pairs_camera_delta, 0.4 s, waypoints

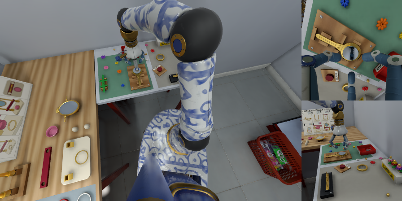R -90 -212 649, 1 39 92, -23 -89 39, 52, tips 0 -34 135, 30 17 135, -30 17 136. Camera 579, 0 -39 -92

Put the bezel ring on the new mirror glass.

position x=+0 y=-1 z=-2 rotation rx=-0.3 ry=+0.0 rz=+0.0 grip=+8 thumb thumb_x=+0 thumb_y=-7 thumb_z=+6 index index_x=+6 index_y=+4 index_z=+5 middle middle_x=-5 middle_y=+4 middle_z=+5
